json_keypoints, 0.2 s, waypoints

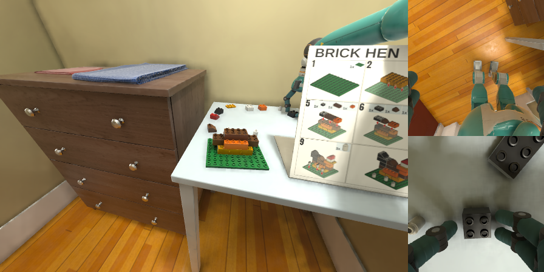R 283 -763 24, -1 1 -100, -91 42 1, 42, tips 0 -30 145, 12 30 146, -12 29 146. L 348 132 389, 0 0 -100, 0 -100 0, 126, tips 0 75 145, 12 -74 147, -12 -74 147. Base. Head -46 32. Camera 170 -64 256, 59 -61 -53, -72 -70 0
{"right": {"points": [284.1, -763.9, 144.3, 311.6, -776.3, 24.0, 254.8, -750.3, 24.6], "thumb": [0.0, -30.2, 145.5], "index": [11.5, 29.6, 146.0], "middle": [-11.5, 29.1, 146.5]}, "left": {"points": [348.5, 131.2, 508.9, 348.5, 58.5, 388.8, 348.5, 204.6, 389.1], "thumb": [0.0, 75.1, 145.4], "index": [11.5, -74.0, 146.5], "middle": [-11.5, -74.1, 146.5]}, "base": [0.0, 0.0, 0.000], "head": [-0.799, 0.561]}

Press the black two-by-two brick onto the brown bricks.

{"right": {"points": [283.8, -764.2, 144.7, 309.0, -775.6, 24.4, 256.6, -751.6, 24.9], "thumb": [0.0, -26.2, 145.5], "index": [11.5, 26.6, 147.0], "middle": [-11.5, 25.1, 146.5]}, "base": [0.1, 0.1, 0.000], "head": [-0.797, 0.561]}
